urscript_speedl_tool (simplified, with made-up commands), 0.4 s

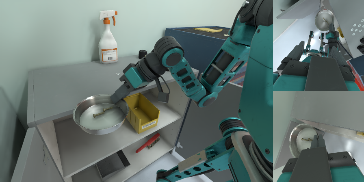R -51 249 349, -66 75 6, 45 33 83, 6. L -22 -30 241, 0 100 0, 21 0 98, 94. Camera 642, 3 53 84, 100 -5 0

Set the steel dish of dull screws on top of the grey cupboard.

right: speedl(in_tool([0.172, 0.049, 0.025, -0.20, 0.12, 0.25]), a=5)
right: rq_move(255)
left: speedl(in_tool([0.000, 0.000, 0.000, 0.00, 0.00, 0.00]), a=5)
left: rq_move(0)
